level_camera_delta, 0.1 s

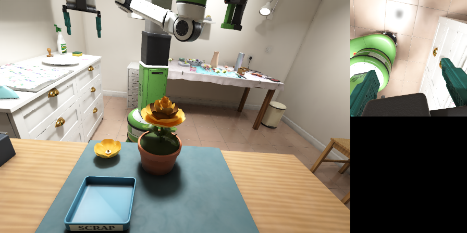R -353 74 743, 0 100 0, -91 0 -42, 94. Camera 410, 7 47 88, 99 -14 0

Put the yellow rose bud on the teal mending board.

R533497468500506500460
